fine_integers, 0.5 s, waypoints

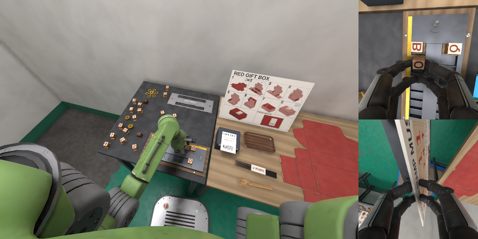R -18 -672 1117, -10 -36 -93, 98 14 -16, 0, tips 18 -7 145, 18 7 146, -18 7 146, -18 -6 146. L 406 26 867, 12 -25 -96, -98 11 -15, 18, tips 18 17 146, 18 -17 147, -18 -5 143, -18 6 143. Base. Head 8 55. Camera 102 7 1557, 57 8 -82, 14 -99 0
-1758,-67223,111711,18981,22416,-5159,0,1810,-675,14548,1842,709,14586,-1842,735,14591,-1842,-629,14574,40597,2582,86675,19986,-22847,4195,1832,1840,1725,14634,1842,-1707,14656,-1842,-532,14270,-1842,617,14257,0,0,0,1403,9587

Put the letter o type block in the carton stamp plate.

-1740,-67208,111863,18978,22435,-5240,54,1784,1627,13147,1942,-2888,12087,-1742,-2769,12290,-1742,3067,11775,41020,1855,86289,20629,-23540,1,345,1840,398,14031,1842,337,13827,-1842,325,13830,-1842,-337,13819,-5,1,3,1403,9587
